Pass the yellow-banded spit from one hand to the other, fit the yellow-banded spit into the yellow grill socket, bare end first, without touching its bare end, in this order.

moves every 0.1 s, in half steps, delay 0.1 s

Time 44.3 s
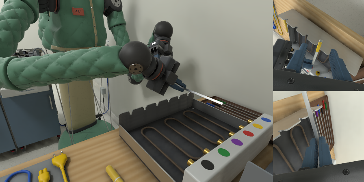C522 R541547375577552537544415530005e374533370 L524544402490574433570553548045e499585530

L497522484
L498510493
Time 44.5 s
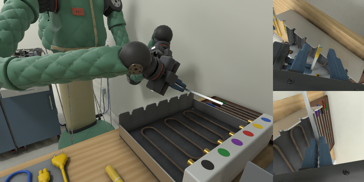C522 R541547375577552537544415530005e374533370 L523549399490574433571553548022e496586529

hold
hold
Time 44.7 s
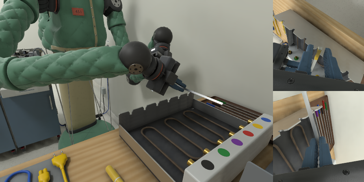C522 R541547375577552537544415530005e374533370 L523549398490574433571553547022e496586529

L499496502499500502478
R501496503
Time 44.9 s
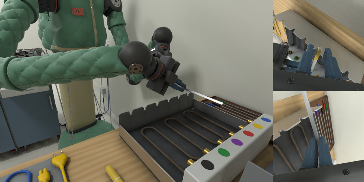C522 R541547376577552537544415530005e374533370 L523549398490574433570553547011e496586529

hold
hold
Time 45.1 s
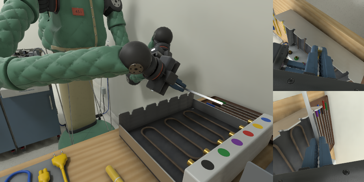C522 R541547375576553537544415530005e374533370 L523549398490573433570553547005e496586529

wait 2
R501496504500500500521
hold
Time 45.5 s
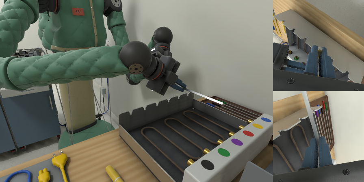C522 R541547375576553537544415530007e374533370 L523549398490573433570553548005e496586529

hold
R499498502
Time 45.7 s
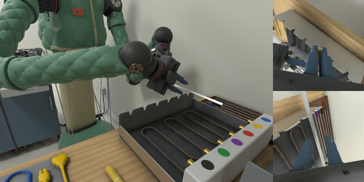C522 R541547376576553537544415530026e374533370 L523549398489574433570553548005e496586529

R494494498
R486486493498502499500
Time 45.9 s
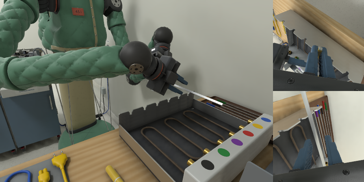C522 R541547375576552537544415530026e374533370 L523549398489574433570553548005e496586529

R484484486496504501540 L506502502
R492486476490508503540 L516510503501500498500
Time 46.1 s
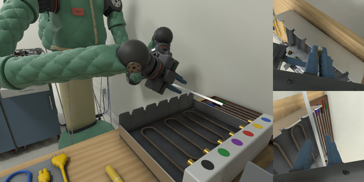C522 R539545374577553536544415530026e373532370 L523549398489574433570553547005e496586529

R509494469483514505540 L527522503504500499500
R530502464476518506540 L540534501506500502500
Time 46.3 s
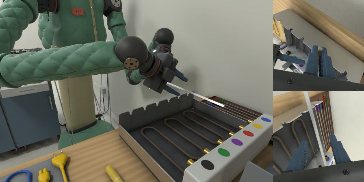C522 R539544371577555531546417532054e372530369 L525551398490574434570552548005e496586529

R545514463472522507540 L540540500504500501500
R551516463471522509527 L529536497
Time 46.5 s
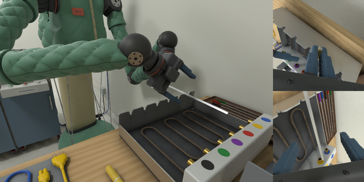C522 R544546365578560517552423537104e376527367 L531557398489576436570552549005e499585531

R551518465471522509500 L514526496
R552520468472524507500 L505514498
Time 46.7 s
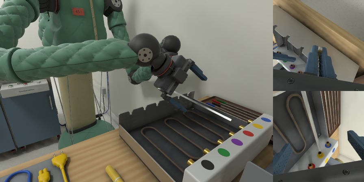C522 R550549361577564504558429540110e382525367 L533560397489576436570552549005e499585531

R549524469472522507500 L503506499
R551524471472522507500 L500500500500500500500
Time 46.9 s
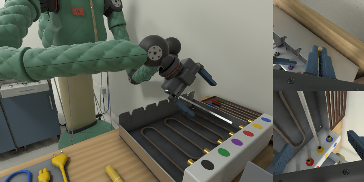C522 R554551358575565494561433542110e385525368 L533561397489576436570552549005e499585532

R544520477476518506500
R533514486483514505500
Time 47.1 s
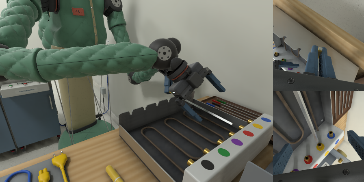C522 R560554355573566482566439543110e391525369 L533561396489576436570552550005e499585531

R515504493490508503500
R504500499496504501500
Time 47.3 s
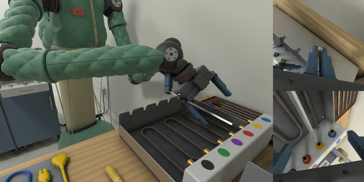C522 R563555353571566476569442543110e397525371 L533561396489576436570552550005e499585531

hold
hold
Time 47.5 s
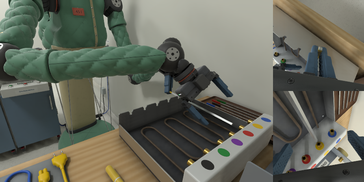C522 R563555353571566475569442543110e397525371 L533561397489576436570552550005e499585531

R501496503
L501496503
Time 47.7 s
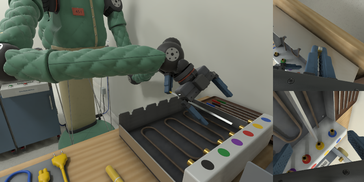C522 R563555353571566475569442543110e398525371 L533561397489576436570552550005e499585531

hold
R497498501
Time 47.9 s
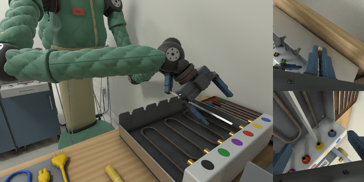C522 R563555353571566475569442543110e398525371 L533561397489576436570552550005e499585531

hold
R499496502
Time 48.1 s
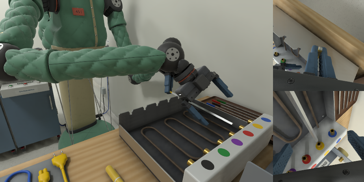C522 R563555353571566475569442543110e397525371 L533561397489576436570552550005e499585531

hold
hold
L504496495501500496500
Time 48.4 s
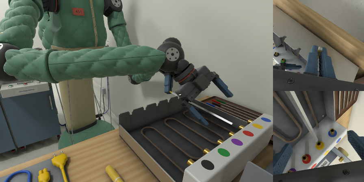C522 R563555353571566475569442543110e397525371 L533561397489576436570552550005e499585531

L509496486502500494500
L511496487
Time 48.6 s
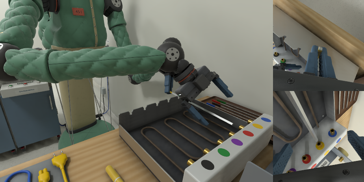C522 R563555353571566475569442543110e397525371 L534561395490577437571550550005e500584530

L507496492
L505496498
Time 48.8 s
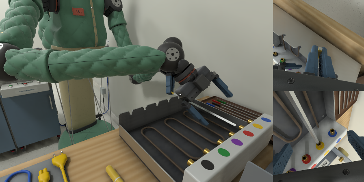C522 R563555353571566475569442543110e398525371 L535561394491577437571549550005e500584529

L503496499
L503496497
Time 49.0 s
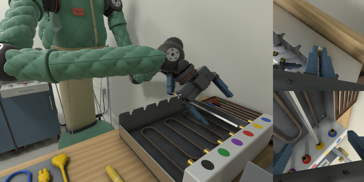C522 R563555353571566475569442543110e397525371 L535561393491577437571549550005e501584529

L503496497
L503496497
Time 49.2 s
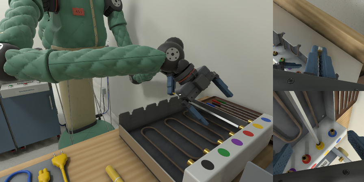C522 R563555353571566475569442543110e397525371 L536561393491577437571549550005e501583528

L503496497
L503496499
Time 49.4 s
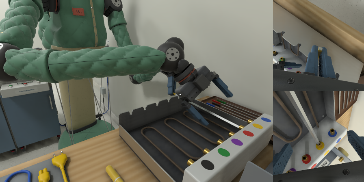C522 R563555353571566475569442543110e397525371 L536561392491577437571549550005e501583528

hold
hold
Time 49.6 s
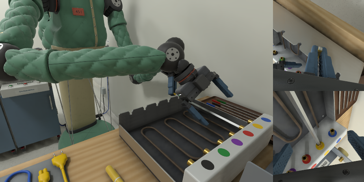C522 R563555353571566475569442543110e397525371 L536561392491577437571549550005e501583527

L501500503499500497500
L502504501497500497500
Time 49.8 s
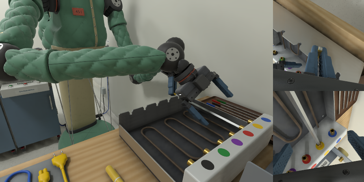C522 R563555353571566475569442543110e397525371 L536561392491577437571549550005e501583528

L503506499495500496500
L503506497
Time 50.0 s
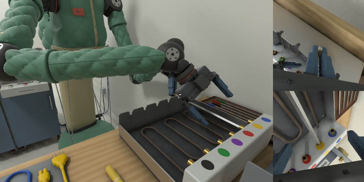C522 R563555353571566475569442543110e397525371 L537562392492577436572549550005e501583528

L504502495496500499500
L504500495
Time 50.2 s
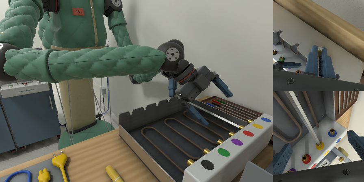C522 R563555353571566475569442543110e397525371 L537563391492576435572549549005e501583528

L504498495
L506496496
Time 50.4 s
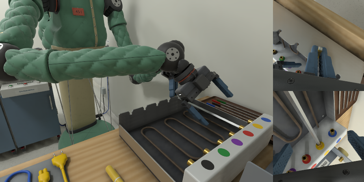C522 R563555353571566475569442543110e397525371 L538563390492576435572549549005e501583528

L503496497
L503496499
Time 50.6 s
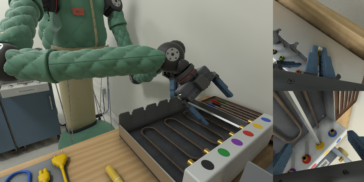C522 R563555353571566475569442543110e397525371 L538563390492576435572549549005e501583528

hold
R499498502
